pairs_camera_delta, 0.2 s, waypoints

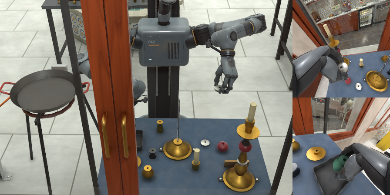R -96 163 1796, 18 91 36, -88 32 -37, 49, tips 17 14 124, 27 80 125, 6 79 124, -13 42 57. L 324 -45 1608, -27 82 51, -33 -57 75, 36, tips 17 -20 123, 26 -71 125, 6 -72 125, -14 -43 56. Base. Camera 1314, -3 -79 -61

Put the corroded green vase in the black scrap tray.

R: position x=+0 y=+4 z=+4 rotation rx=-0.1 ry=-0.1 rz=+0.0 grip=-14 thumb thumb_x=+1 thumb_y=+15 thumb_z=-2 index index_x=-1 index_y=-6 index_z=-1 middle middle_x=+0 middle_y=-6 middle_z=-1 ring ring_x=+0 ring_y=-1 ring_z=+1 | L: position x=+0 y=+0 z=+0 grip=-14 thumb thumb_x=+1 thumb_y=-16 thumb_z=-3 index index_x=+0 index_y=+7 index_z=-1 middle middle_x=+0 middle_y=+10 middle_z=-2 ring ring_x=+0 ring_y=+0 ring_z=+0 | base forward=+0 left=+0 turn_left=+0.0
